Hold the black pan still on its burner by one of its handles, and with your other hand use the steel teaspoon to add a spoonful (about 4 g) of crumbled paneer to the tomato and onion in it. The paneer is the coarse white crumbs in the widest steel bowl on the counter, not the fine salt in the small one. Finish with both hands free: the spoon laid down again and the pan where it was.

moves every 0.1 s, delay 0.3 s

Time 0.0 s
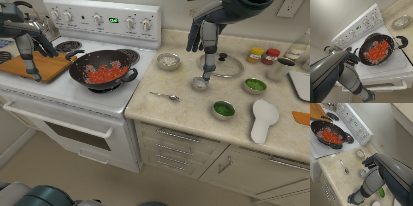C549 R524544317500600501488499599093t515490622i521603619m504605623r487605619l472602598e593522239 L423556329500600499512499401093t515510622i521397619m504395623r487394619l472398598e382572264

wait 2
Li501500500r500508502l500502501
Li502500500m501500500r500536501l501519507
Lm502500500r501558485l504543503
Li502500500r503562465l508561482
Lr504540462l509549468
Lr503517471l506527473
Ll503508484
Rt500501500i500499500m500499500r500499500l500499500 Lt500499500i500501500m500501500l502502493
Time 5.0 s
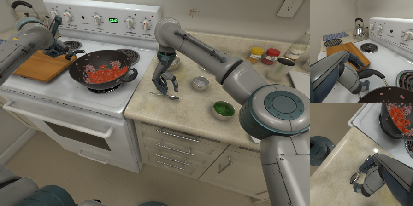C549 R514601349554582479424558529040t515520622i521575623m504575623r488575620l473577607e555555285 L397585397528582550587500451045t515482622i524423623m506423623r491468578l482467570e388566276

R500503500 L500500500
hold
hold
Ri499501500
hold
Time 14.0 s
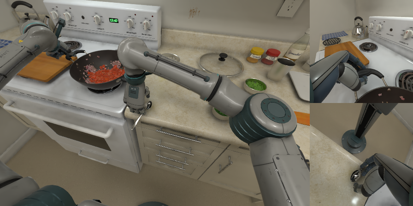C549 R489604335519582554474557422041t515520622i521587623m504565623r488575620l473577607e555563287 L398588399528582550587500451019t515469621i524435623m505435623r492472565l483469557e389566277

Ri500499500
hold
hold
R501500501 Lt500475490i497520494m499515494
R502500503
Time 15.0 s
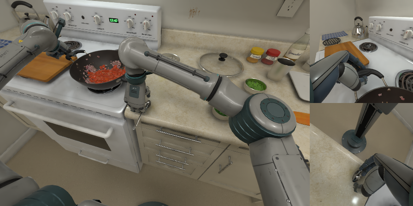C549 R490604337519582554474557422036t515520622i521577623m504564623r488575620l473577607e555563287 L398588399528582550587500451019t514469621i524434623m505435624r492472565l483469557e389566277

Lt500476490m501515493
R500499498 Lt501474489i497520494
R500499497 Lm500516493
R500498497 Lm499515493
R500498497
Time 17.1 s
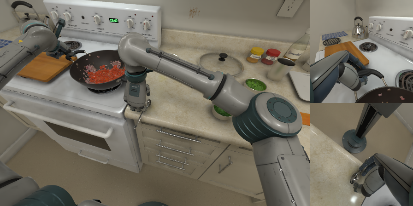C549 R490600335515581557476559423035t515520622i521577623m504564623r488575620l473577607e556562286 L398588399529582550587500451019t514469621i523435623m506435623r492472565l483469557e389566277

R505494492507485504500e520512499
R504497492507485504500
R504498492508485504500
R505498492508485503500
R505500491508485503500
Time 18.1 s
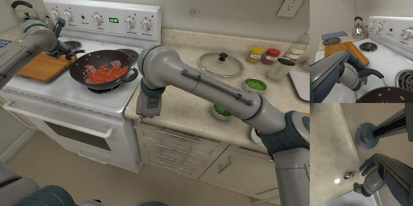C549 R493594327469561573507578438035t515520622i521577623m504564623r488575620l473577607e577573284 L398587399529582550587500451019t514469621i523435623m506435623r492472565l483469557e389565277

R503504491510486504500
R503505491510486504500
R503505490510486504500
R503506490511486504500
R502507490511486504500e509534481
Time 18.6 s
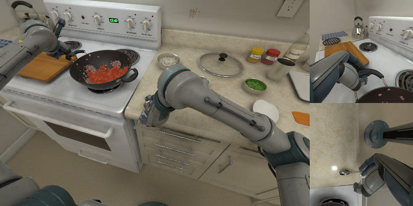C549 R494595322445544571515589457035t515520622i521577623m504564623r488575620l473577607e585588279 L398588399529582550587499451019t514469621i523435623m506435623r492472565l483469557e389566277

R501508489511487505500e507535479
R501510489511487505500e507535475
R501512489512488505500e507534471
R500513488512489506500e511528468
R499517488513490506500e515522464
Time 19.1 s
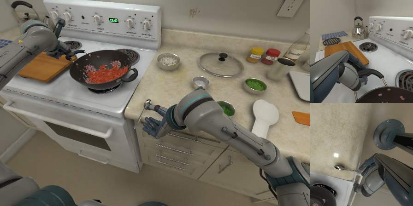C549 R494598316425524561516597481035t515520622i521577623m504564623r488575620l473577607e591605269 L398588399529582550587499451019t514469621i523435623m506435623r492472565l483469557e389566277

R498521490512492506500e516517463
R498524492511495505500e514512467
R498523496507499503500e512505477 Lt500476490i497519494
R499520500504502502500e508500487
R499512501e504499494
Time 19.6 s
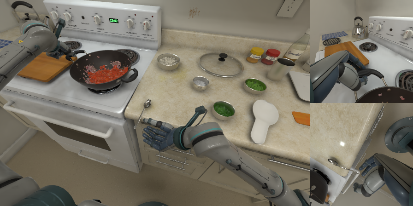C549 R494607310413503550507600506035t515520622i521577623m504564623r488575620l473577607e598620251 L398588399529582550587500451019t514469621i523435623m506435623r492472565l483469557e388566277

R500505500500501500500 Lt500475490
Lt501474489i498520494m500516493
hold
Rt500505500i500494500m500502500r500494500l500494501
R498500503499501498500i500489500
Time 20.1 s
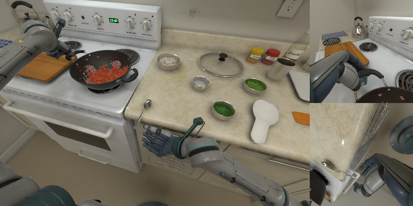C549 R493614310414498551505599511035t515520622i521577623m504564623r488575620l473577607e601621245 L398588399528582550587500451019t514469621i523435623m505435623r492472565l483469557e389566277

R495500507499502495500t500505500i500494500m500502500r500494500
R492500510498502494500t500505500i500494500r500495500l500497500
R491501512498502493500t500504500r500497500
R490502513498502493500t500502500m500499500l500497500 Lt501475490m500515493
R490501512498502494500t501510497i500493499m500497499e483497521
R491501510499501496500t500502500i501500500m500501500
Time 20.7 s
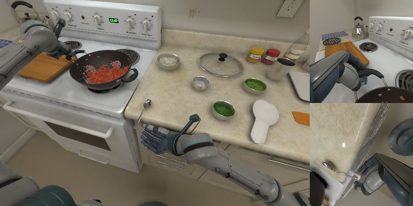C549 R491614313415504553511599509027t515525622i521568623m504566623r488568620l473571608e598620251 L398588399528582550587500451019t514469621i524435623m505435623r492472565l483469557e389566277

R492501509500501498500i500501500m500501500
R494501507
R495501505
hold
hold
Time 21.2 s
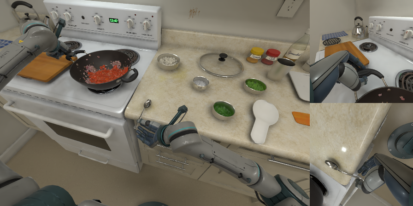C549 R486616319418513555520598507019t516531621i521565623m504566623r488567620l473568608e590619261 L398588399528582550587499451019t514469621i524435623m505435623r492472565l483469557e389566277

hold
hold
R501499500502497506500t500505500i500495499m500495500r500494500l500499500
R501499499505495512500e509515478
R502499499504497509500m500495500r500494500
R501499500502499503500t499504500i500499500m500495500r500494500l500499500
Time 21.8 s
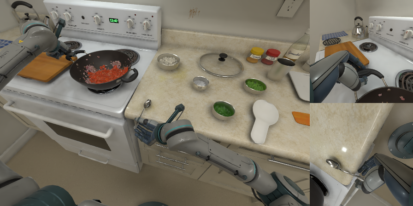C549 R484616320418513555520598507021t515530622i521566623m504566623r488567620l473568608e589619262 L398588399528582550587499451019t514469621i524435623m505435623r492472565l483469557e389566277

Rt499504500m500495500r500494500l500495500
Rm500495500r500494500l500492500
Rt500504500i500504501m500495500r500494500l500492500
Rt500504500m500495500l500492499
Rt501502499i500501500m500500499r500500499l500496500
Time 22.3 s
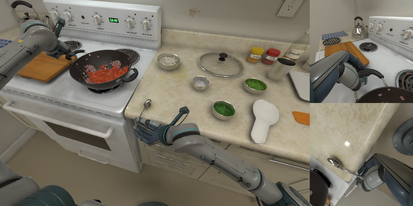C549 R484615320414501551509599512009t515536622i521561622m504558623r488557620l473566608e592622256 L398587399529582550587499451019t514469621i524435623m505435623r492472565l483469557e389566277

Rt501507497i500497499m500500499
Rt502511495i500494499m500499498
Ri500495499m501497499r500499499
Rt501509496i500496499m501496498r501497499
Rt501508497m501495498
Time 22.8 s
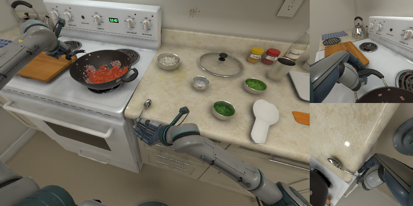C549 R484615320414501551509599512006t515538622i521563623m504555623r487555620l472557607e592622256 L398587399529582550587499451019t514469621i524435623m505435623r492472565l483469557e389566277

Rt500499500i500494498m500503500r500502500l500502500
Rt500500501m499502500r501502500l500503500
Rt500501500i500495498m499502500r501502500
Rt500501500i500495498m499502500r501502500l500503500
Ri500495498m500501500r500502500l500503500
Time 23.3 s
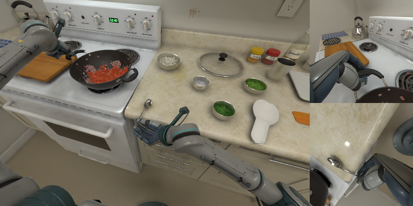C549 R484615320414501551509599512001t515540621i521557621m505556623r488556620l473557607e592622256 L398587399529582550587499451019t514469621i524435623m505435623r492472565l483469557e389566277

Ri500495498r499502500l500503500
Ri500495498r499502500l500503500
hold
hold
hold
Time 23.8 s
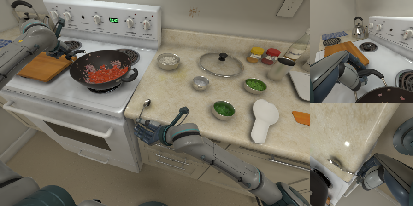C549 R484615320414501551509599512002t515538622i521552619m504559623r488559620l473562608e592622256 L398587399528582550587499451019t514469621i524435623m505435623r492472565l483469557e389566277

R500499499r500503500l501505500
R500498499
R500496500r500503500l501505500
R500494500r500504500l500505500
R500494499r500504500
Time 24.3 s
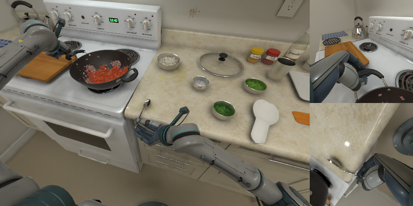C549 R484615320414501551509599512002t515538622i522551619m504559623r488561620l473564608e592622256 L398587399529582550587499451019t514469621i524435623m505435623r492472565l483469557e389566277

R500494499r500504500l499504500
R501496500
hold
hold
hold
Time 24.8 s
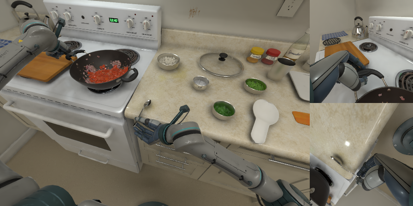C549 R484612320414501551509599512003t515537622i522551619m504559623r488567620l473572608e592621257 L398587399528582550587499451019t514469621i524435623m505435623r492472565l483469557e389566277

R500500500t502511497m500499500r499505500l500503500
hold
hold
Rt501507498i499494498
hold
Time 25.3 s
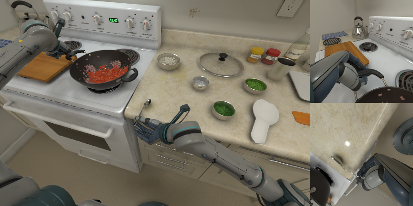C549 R484611320414501551509599512002t515538622i522551619m504559623r488569620l473573608e592620258 L398587399529582550587499451019t514469621i524435623m505435623r492472565l483469557e389566277

Ri499493497m500499500
hold
hold
hold
R500494499
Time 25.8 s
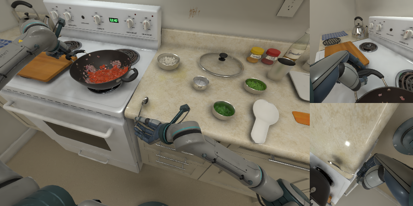C549 R484611320414501551509599512000t515540622i521552620m504558623r487573620l473576607e592620258 L398587399529582550587499451019t514469621i524435623m505435623r492472565l483469557e389566277

R500489499e498497504
R501484499500501501500e498496505
R502480499499502502500e499493507
R504475501498503503500e500491509
R506471506497504505500e500490510 Lt502475490
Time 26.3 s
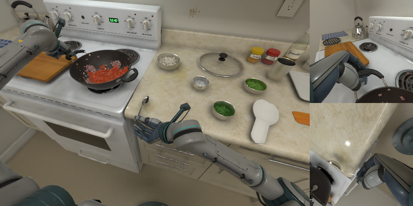C549 R484610320414501551509599512000t515540622i521552619m504558623r487573620l473576607e591620259 L398588399528582550587499451019t514469621i524435623m505435623r492472565l483469557e389566277

R507472512495506508500e499491509
R508475519494509510500e497493508
R508477525494510512500e494496508
R507480528494510513500e497491509
R506483531493511513500e500486510
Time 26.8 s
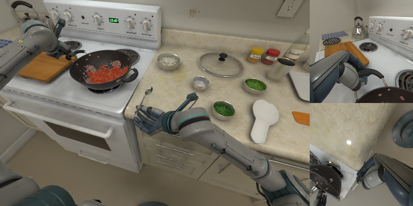C549 R487596323418497558501600506000t515540622i521552619m504558623r487573620l473576607e591615263 L398588399528582550587499451019t514469621i524435623m505435623r492471565l483469557e389566277

R506485532493511513500e500483511
R505486533493511513500e499484511
R504488534494511512500e493489511
R503489536494511513500e493487511
R503490535493511513500e492487511
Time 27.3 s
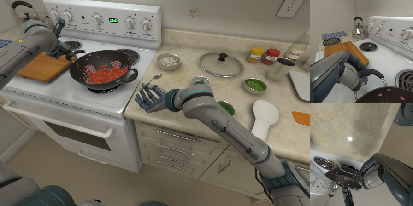C549 R491584339434488574477597495000t515540622i521552619m504558623r487573620l473576607e589609269 L398588399529582550587500451019t515469621i524435623m505435623r492471565l483469557e389566277

R503489535493511513500e487493511
R502490536493510513500
R502492537493510513500e487487512
R502492538493511513500e486485512
R501492537493510513500e482488512
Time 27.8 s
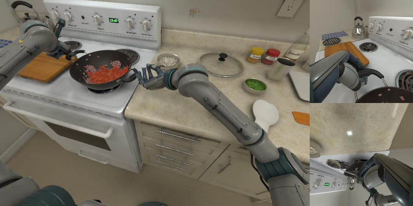C549 R493578359454485588452587490000t515540622i521552619m504558623r487573620l473576607e584602275 L398588399528582550587500451019t514469621i524435623m505435623r492471565l483469557e388566277

R501493536493509513500e482485512
R501494537493510513500e482482511
R502494537493510513500e478483511
R501496535493508513500e477484510
R501497533493507513500e479481508
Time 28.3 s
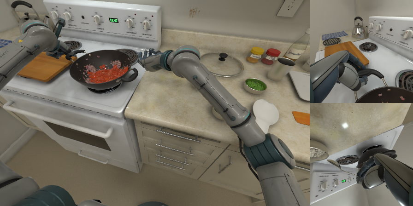C549 R494573381475490596430571489000t515540622i521552619m504558623r487573620l473576607e575594282 L398588399528582550587500451019t514469621i524435623m505435623r492471565l483469557e389566277

R502498528494506511500
R502499524495505510500
R501502519495504509500
R501503515496503508500e488490501
R502503510497502506500e493493500
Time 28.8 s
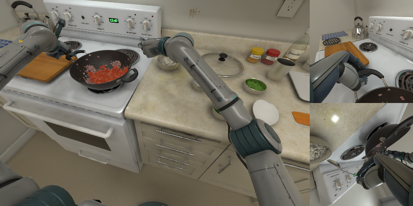C549 R495572400491500600414550493000t515540622i521551619m504558623r487573620l473576607e563585287 L398588399528582550587500451019t514469621i524435623m505435623r492471565l483469557e389566277

R503503506498501505500e495498501 Li497521493
R501502503
hold
hold
hold
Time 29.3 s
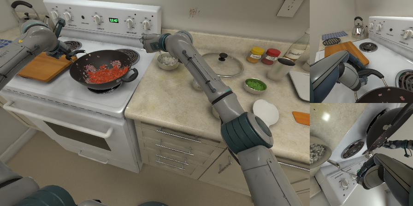C549 R496573407496506600407537494000t515540622i521551619m504558623r487573620l473576607e556580288 L398588399528582550587499451019t515469621i524435623m505435623r492471565l483469557e389566277

R504502499501499502500
R507505499502498504500
R509509500502498505500
R507511500501499504500
R505514500500500503500e509506498
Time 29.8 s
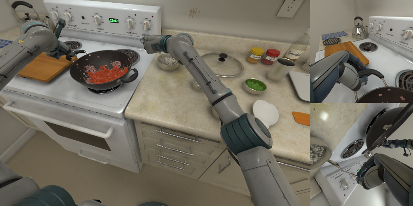C549 R497575407495505600407535493000t515540622i521551619m504558623r487573620l473576607e557582288 L398588399529582550587499451019t515470622i525436623m506435623r492471565l483469557e389566277

R503515500500500502500
R503516501501500500500
R502516500501499498500
R501514499502499494500
R500514499504500490500
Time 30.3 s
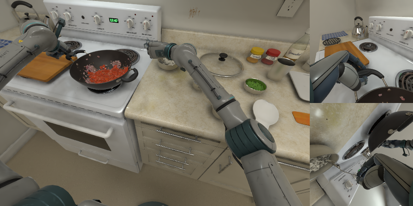C549 R500581408493503600405530493000t515540622i521551619m504558623r487573620l473576607e561586287 L398588399529582550587499451019t515470622i525436623m506435623r492471565l483469557e389566277

R500512500504500488500
R501511499504499487500
R501510499504498487500
R501509499504498488500
R502509499504497488500
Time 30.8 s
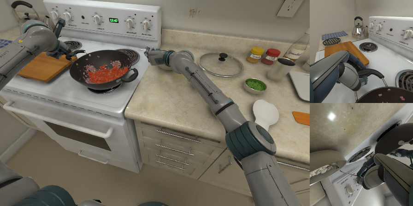C549 R500588408493499600410542494000t514540622i521551619m504559623r487573620l473576607e562588286 L398588399529582550587499451019t515470622i525436623m506435623r492471565l483469557e389566277

R503508499503497488500e499503500
R504509500503497487500
R504509500503496487500
R504508499502495488500
R504507499501495488500
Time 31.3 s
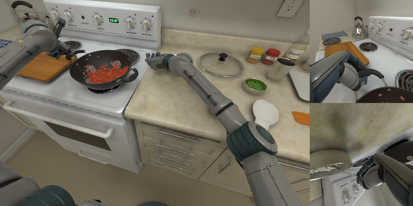C549 R500593407486493599424565494000t514540622i521551619m504559623r487573620l473576607e563589286 L398588399529582550587499451019t515470622i525436623m506435623r492471565l483469557e389566277

R503505500502496488500
R502504499503497488500
R500503499504498488500
R499500499505499488500
R497500498506500488500
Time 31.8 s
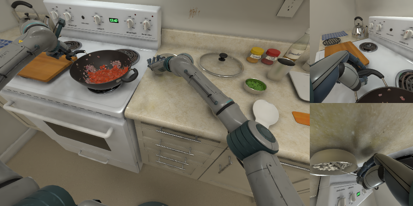C549 R502597407477493597443581492000t514540622i521551619m504559623r487573620l473576607e563588286 L398588399529582550587499451019t515470622i525436623m506435623r492471565l483469557e389566277

R498500498506501488500e500499500
R498501499507501489500
R497501499507500489500 Lt503474490
R498501499507500489500
R499500499508500489500
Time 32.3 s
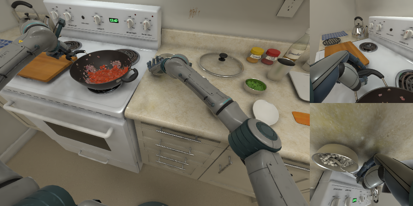C549 R501598406474488596463593501000t515540622i521551619m504558623r487573620l473576607e564586287 L398588399529582550587499451019t515470622i525436623m506435623r492471565l483469557e389566277

R500500500509500490500
R500498500508500490500
R500498500508501491500
R500498500508500492500e501504499
R500498499506500494500
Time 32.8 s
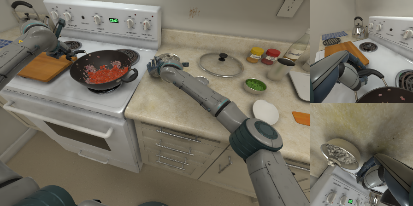C549 R500598406471479593483597516000t515540622i521551619m504558623r487573620l473576607e564585287 L398588399529582550587499451019t515470622i525436623m506435623r492471565l483469557e389566277

R501498500505500496500
R501499500503500497500
hold
R500499500 Lt502475490m501514494
hold
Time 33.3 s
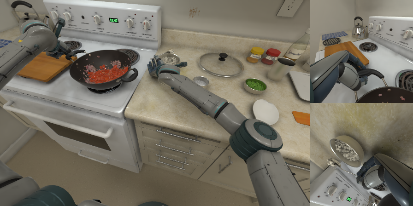C549 R499596406468472591495596528000t515540622i521551619m504558623r487573620l473576607e564586286 L398588399529582550587499451019t515470622i525436623m506435623r492471565l483469557e389566277

hold
Lm499513495
hold
hold
hold
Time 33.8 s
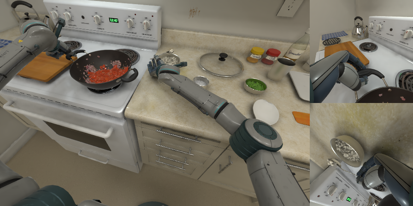C549 R499596406468472591495596528000t515540622i521551619m504558623r487573620l473576607e564586286 L398588399529582550587499451019t516470622i525436623m508435623r492471565l483469557e389566277

Lt501476491i495519494
Re501490501
Re502480501
Re500475502 Lt502477491i497518494m500513494
R501500500e499473501 Le500500500
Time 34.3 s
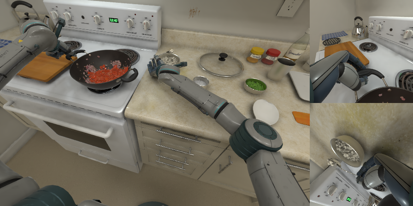C549 R499596406468472591495596528000t515540622i521551619m504558623r487573620l473576607e564586286 L398588399529582550587499451020t515470622i524435623m507435624r492471565l483469557e389566277

R501500500e496472500 Lt503477491i499517495m499513494
Re494476500 Lt504476490i499518495
R501500500e492476499 Lt504473489i498519494m499515493
Re490476498 Li497520494m499516493
R501500500e488477498
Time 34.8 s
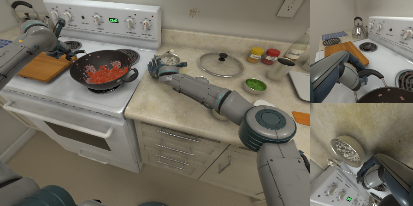C549 R499596406468472590495596528000t515540622i521551619m504558623r487573620l473576607e564573287 L398588399529582550587500451020t514470622i523435623m507434624r492471565l483469557e388566277

Re487479497 Li498519494m498515494
R501500500e486481497
R501500500e485483497 Lt504475490i498518494
R501497500e487485497
R501492500
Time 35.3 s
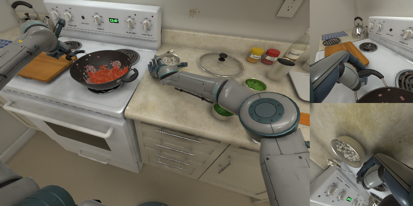C549 R499596406467472590495596528000t515540622i521551619m504558623r487573620l473576607e558561286 L398588399529582550587500451020t514470622i523436623m507434624r492471565l483469557e388566277

R500488499
R499484498 Lt504474489i497519494m499515493
R497480496
R496477495500499500500
R495473494500497500500
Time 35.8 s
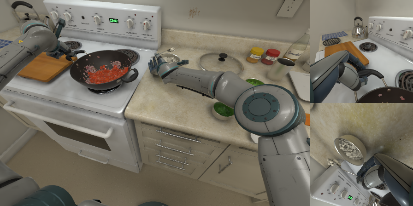C549 R499593405467472590495596528000t515540622i521551619m504558623r487573620l473576607e553554284 L398588399528582550587500451020t514470622i524436623m507434624r492471565l483469557e388566277

R492471492500496500500 Lt505473489
R488469488500495500500
R483469484499492500500
R480471480499490499500
R476476477500489499500
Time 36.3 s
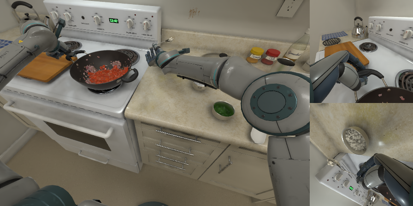C549 R496578402463472589494596528000t515540622i521551619m504558623r487573620l473576607e550543280 L398588399529582550587500451020t515470622i523435623m508434623r492471565l483469557e388566277

R473481475500488500500
R472485475500487500500
R470488474500486500500
R470493473499485499500
R470495472499485499500
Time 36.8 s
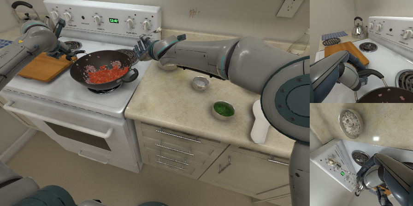C549 R482565389446473579489596525000t515540622i521551619m504558623r487573620l473576607e547530271 L398588399529582550587500451020t515470622i523435623m508434623r492471565l483469557e388566277

R469497472500486500500
R469499473500486500500
R469501473500485500500
R468502472500485499500
R470503473499486499500
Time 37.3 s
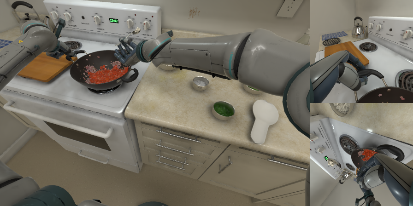C549 R465562373426474563483596521000t515540622i521551619m504558623r487573620l473576607e549526268 L398588399529582550587500451020t515470622i523435623m508434623r492471565l483469557e388566277

R469504472499486500500
R468505472500485500500
R472506475499487500500
R478506479495490501500
R485507485491493502500
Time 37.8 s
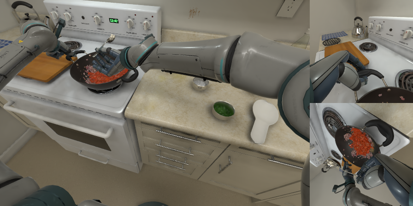C549 R447564356412475541479597515000t515540622i521551619m504558623r487573620l473576607e547526268 L398588399529582550587500451020t515470622i523435623m508434623r492471565l483469557e388566277

R494506492487497504500
R499506496484499504500
R500505499483500504500e498505504
R500505499484500504500e501507506
R500506500483500504500 Li498518495m498516493
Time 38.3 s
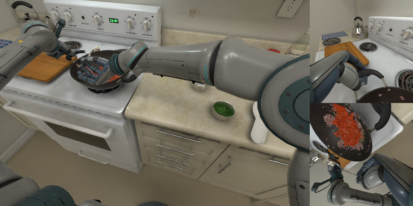C549 R438567347408477532474597495000t515540622i521551619m504558623r487573620l473576607e542528268 L398588399529582550587500451020t515470622i523435623m508434623r492471565l483469557e388566277

R500507502484501504500
R498510502484503504500
R497509503484504505500e502510508
R497507504484505505500e503511509 Lt505474490
R499503506485505505500
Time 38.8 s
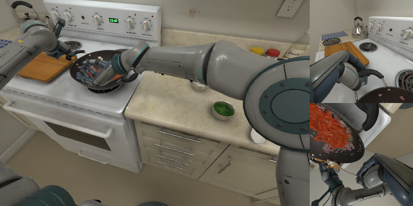C549 R438570347410482540467588467000t515540622i521551619m504558623r487573620l473576607e541531271 L398588399529582550587500451020t515470622i524436623m507434623r492471565l483469557e388566277

R498499506485505505500 Lt505475490i497516495m499515493
R499495507485504505500e499506505
R500493507485503505500e501508506 Lt505476490
R502491509485503505500e500508505
R501491509484502505500e497509505 Lt505475490i498517495
